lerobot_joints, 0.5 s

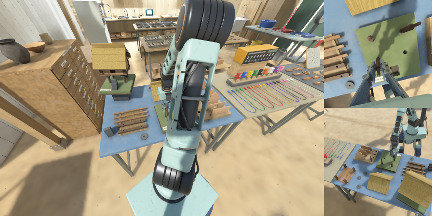R joints 56 25 22 115 -15 42 -2, 372 -267 83, 0 -1 -100, -39 -92 1, 16. Torso joints 339. Base. Head -39 47. Camera -18 85 652, 53 -43 -73, -63 -78 0
{"j1.pos": 55.8, "j2.pos": 25.3, "j3.pos": 21.8, "j4.pos": 115.2, "j5.pos": -14.9, "j6.pos": 41.7, "j7.pos": -1.7, "grip.pos": 12, "t1.pos": 339.3, "forward.pos": 0.0, "left.pos": 0.0, "turn_left.pos": 0.0, "pan.pos": -38.7, "tilt.pos": 46.7}

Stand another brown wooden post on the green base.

{"j1.pos": 54.8, "j2.pos": 27.4, "j3.pos": 20.6, "j4.pos": 115.9, "j5.pos": -16.1, "j6.pos": 39.1, "j7.pos": -0.7, "grip.pos": 0, "t1.pos": 339.2, "forward.pos": 0.0, "left.pos": 0.0, "turn_left.pos": 0.0, "pan.pos": -38.7, "tilt.pos": 46.7}
